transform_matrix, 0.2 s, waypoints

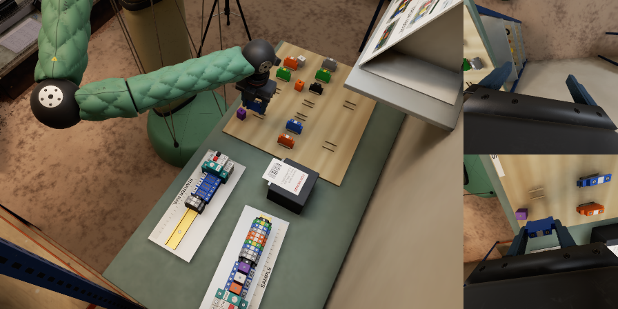R 631 -128 114, 0 0 -100, 95 32 0, 53. L 498 548 253, 0 0 -100, 0 100 0, 110. Base. Camera 1075 -625 953, -37 34 -86, 67 74 0
right matrix: -0.323 0.946 0.001 0.631 0.946 0.323 0.005 -0.128 0.004 0.003 -1.000 0.114; gripper: 0.053
left matrix: -1.000 -0.004 -0.003 0.498 -0.004 1.000 -0.004 0.548 0.003 -0.004 -1.000 0.253; gripper: 0.110
base: 0.000 0.000 0.000

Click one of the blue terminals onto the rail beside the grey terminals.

right matrix: -0.323 0.946 0.000 0.646 0.946 0.323 0.003 -0.176 0.003 0.001 -1.000 0.127; gripper: 0.045
left matrix: -1.000 -0.004 -0.002 0.498 -0.004 1.000 -0.003 0.547 0.002 -0.003 -1.000 0.253
base: 0.000 0.000 0.001
